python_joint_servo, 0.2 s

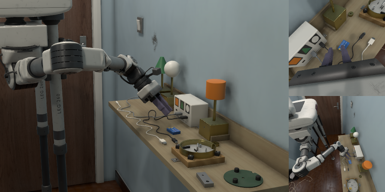R joints -5 108 -95 127 -125 78 99, 496 466 73, 52 49 -70, 67 -74 -2, 26. Torso joints 604. Base. Camera 1738 -286 518, -85 45 -26, 46 89 1
arm.servo_j([-0.090, 1.883, -1.653, 2.215, -2.175, 1.354, 1.735])
arm.gripper.move(0.026)
torso.move(0.604)
base.move(0.000, 0.000, 0.000)

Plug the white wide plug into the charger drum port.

arm.servo_j([-0.100, 1.885, -1.659, 2.199, -2.142, 1.461, 1.843])
base.move(0.000, 0.000, 0.001)
